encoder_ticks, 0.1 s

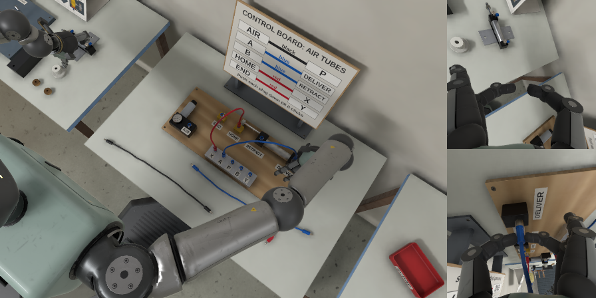R joints 79 34 -115 33 -62 47 -81, 625 -371 74, -3 45 -89, -100 1 4, 10, tips 0 -15 128, 23 78 145, 0 12 130, -23 87 141. L joints 77 87 -81 130 -74 -36 -75, 476 466 242, 50 28 -82, 83 -44 36, 17, tips 0 18 129, 23 -95 135, 0 -16 131, -23 -95 135. Torso joints 878. Base. Camera 229 -357 1182, 24 19 -95, 59 -81 -1
2947,2434,734,2428,1344,2585,1123,10,0,-15,128,23,78,145,0,12,130,-23,87,141,2923,3041,1123,3524,1207,1634,1198,17,0,18,129,23,-95,135,0,-16,131,-23,-95,135,878,0,0,2048

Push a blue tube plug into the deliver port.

2947,2434,735,2428,1345,2584,1123,15,0,-19,128,23,78,145,0,15,130,-23,88,141,2923,3041,1123,3524,1207,1634,1198,17,0,18,128,23,-99,132,0,-16,131,-23,-99,132,878,0,0,2048
